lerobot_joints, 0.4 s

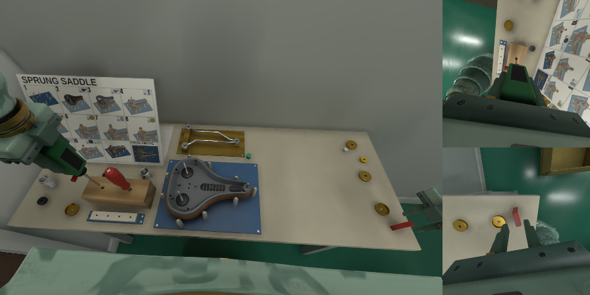R joints 85 93 -119 106 -118 61 -103, 282 -516 67, 0 0 -100, -97 -23 0, 32. L joints 59 88 -59 131 119 -105 -15, 322 379 238, 1 -1 -100, 100 -1 1, 42. Torso joints 379. Base. Camera 123 5 615, 56 4 -83, 6 -100 0
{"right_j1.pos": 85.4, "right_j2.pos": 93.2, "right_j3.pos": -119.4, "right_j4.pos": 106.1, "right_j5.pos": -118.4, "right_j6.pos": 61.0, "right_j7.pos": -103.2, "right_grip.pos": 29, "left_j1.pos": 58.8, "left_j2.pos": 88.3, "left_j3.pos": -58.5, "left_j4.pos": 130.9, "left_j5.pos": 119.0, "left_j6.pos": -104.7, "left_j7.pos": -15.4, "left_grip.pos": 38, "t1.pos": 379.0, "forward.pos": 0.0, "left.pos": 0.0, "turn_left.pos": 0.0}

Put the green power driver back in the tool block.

{"right_j1.pos": 85.3, "right_j2.pos": 93.2, "right_j3.pos": -119.5, "right_j4.pos": 106.1, "right_j5.pos": -118.3, "right_j6.pos": 61.0, "right_j7.pos": -103.3, "right_grip.pos": 29, "left_j1.pos": 57.1, "left_j2.pos": 88.1, "left_j3.pos": -59.7, "left_j4.pos": 130.7, "left_j5.pos": 115.6, "left_j6.pos": -101.7, "left_j7.pos": -16.8, "left_grip.pos": 28, "t1.pos": 379.1, "forward.pos": 0.0, "left.pos": 0.0, "turn_left.pos": 0.0}
